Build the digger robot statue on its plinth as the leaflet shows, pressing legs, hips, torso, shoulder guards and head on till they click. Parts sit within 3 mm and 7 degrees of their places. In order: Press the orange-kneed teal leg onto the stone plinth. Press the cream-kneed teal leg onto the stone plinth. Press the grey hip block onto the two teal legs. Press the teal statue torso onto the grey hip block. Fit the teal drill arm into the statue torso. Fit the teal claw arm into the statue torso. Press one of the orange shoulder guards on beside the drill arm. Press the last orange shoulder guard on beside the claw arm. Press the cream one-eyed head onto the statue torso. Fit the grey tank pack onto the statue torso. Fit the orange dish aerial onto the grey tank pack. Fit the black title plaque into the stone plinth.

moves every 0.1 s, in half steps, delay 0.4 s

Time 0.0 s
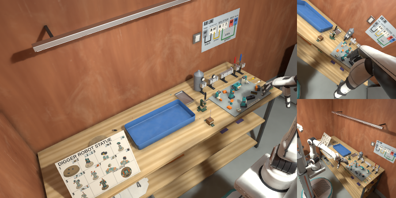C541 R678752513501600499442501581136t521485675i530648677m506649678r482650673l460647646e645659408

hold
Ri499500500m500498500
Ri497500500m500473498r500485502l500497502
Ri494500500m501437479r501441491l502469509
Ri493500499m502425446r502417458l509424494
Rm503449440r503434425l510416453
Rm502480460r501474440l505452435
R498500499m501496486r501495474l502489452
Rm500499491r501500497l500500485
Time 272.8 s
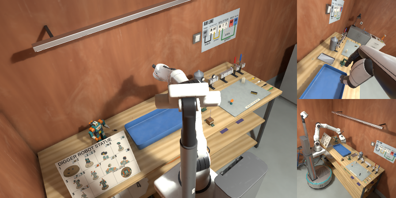C541 R526736541493598519589497546024t521535676i522598679m509562606r486557594l469556585e526639415

R626526531504514500500
R624530531504512498500
R622534529504512498500
R622538527502512498500
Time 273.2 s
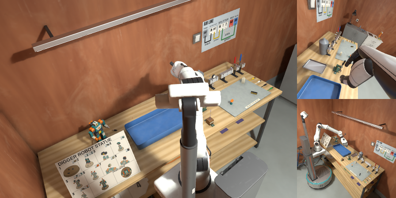C541 R553741547493598520592498539024t521535676i522598679m509562606r486557594l469556585e530640421

R622542527502512498500
R618548528504512500500
R614554528504512500500
R612562526504512498500
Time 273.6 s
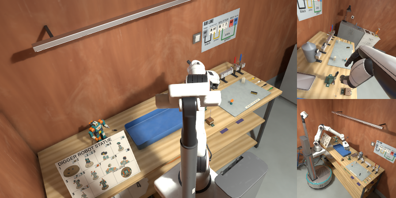C541 R580747554493597522595499531024t521535676i522598679m509562606r486557594l469556585e537644431

R603572524504510498500
R595582523504508498500
R575586518504508498500
R557586513
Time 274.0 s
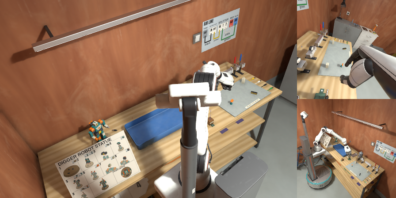C541 R605758560494597523597501523024t521535676i522598679m509562606r486557594l469556585e547652444

R534576508504504496500
R518564503
R506544502502502498500
R502526502
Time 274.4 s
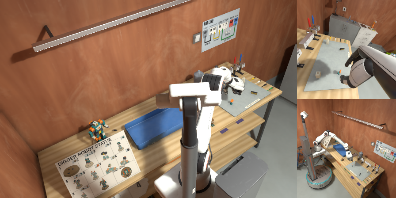C541 R626775564494597524599502517024t521535676i522598679m509562606r486557594l469556585e558665456

R500510500
hold
hold
hold
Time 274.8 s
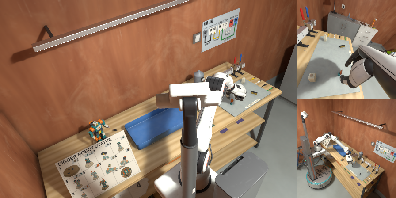C541 R631789566495597525599501516024t521535676i522598679m509562606r486557594l469556585e563673461

hold
hold
R498498498
R496498498
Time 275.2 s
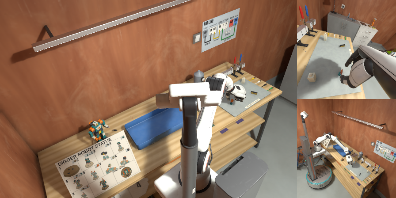C541 R631791566496597526599500515024t521535676i522598679m509562606r486557594l469556585e563674461

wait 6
R500514504
R503532510
R503544510
R502542506
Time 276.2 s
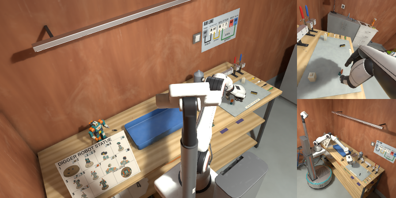C541 R631791566496597526599500515024t521535676i522598679m509562606r486557594l469556585e562674462

R500538502
R498534500t500502500i499495499
R498524500t500505500i500493499
R500514498i500494500
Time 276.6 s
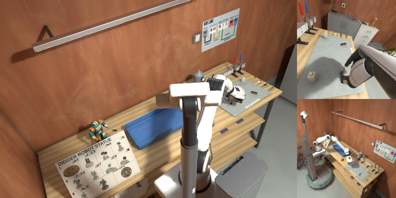C541 R631797568496597525599501515024t521535676i522598679m509562606r486557594l469556585e564678464

Rt500504500i500496500
Rt500504500i500496500
Rt500505500i500494500
hold
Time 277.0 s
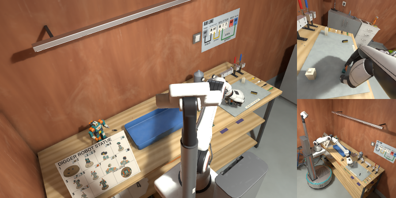C541 R631805568496597526599500515020t521537676i522594678m509562606r486557594l469556585e565683467

Rt500506500i501495500
Rt500507500i501494500
Rt499507499i500495500
Rt499509499i500494500
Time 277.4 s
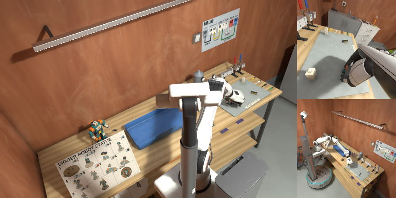C541 R631805568495596526599501515015t522539677i522588678m509562606r486557594l469556585e565683467

Rt499508499i500494500
Ri501494500
R500504496i501496498
Rt500512497i502490496m500500496r500500497l501500498
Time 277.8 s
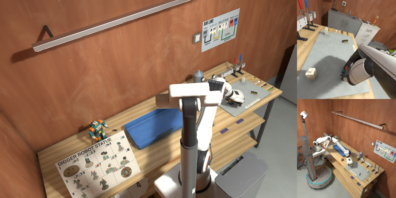C541 R631805568495596526599501515008t522542678i523581678m509562606r486557594l469556585e565683467

Rt501519494i503485494m500499495r500500496l501501496
Rt501521493i503484494m500500495r500500496
Ri503482494m500500495r500500496l501501496
R500502498i502482493m500500496r500500496l501501497
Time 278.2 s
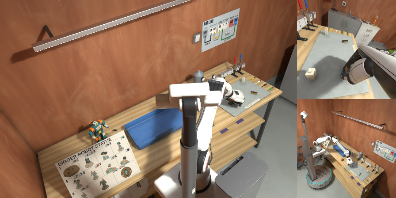C541 R631804568495596526599501515003t522545678i523577679m509562606r486557594l469556585e565683467

R500500498m500500496r500501496l500501497
Rm500500496r500501496l500501497
Rm500500496r500501496l500501497
Rm500500496r499501496l500501497
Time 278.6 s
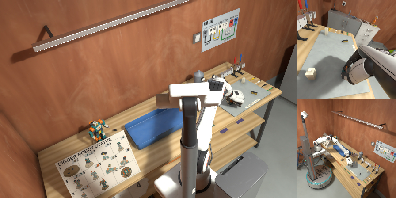C541 R631805568495596526599501515000t522548677i524577679m509562599r486557589l470557580e565683467

Rm500501496r499501497l500501497
hold
Rm500501498r500502498
hold
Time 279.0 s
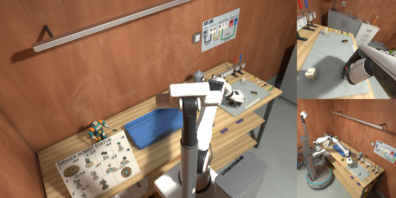C541 R631805568496597526599500515001t522548677i523577678m509562594r486558583l470558576e565683467

hold
R500486496
R498470496
R496448498500500498500t502517495i503483494m500500499r499501499
R488430497t502511497i502489496l500500499
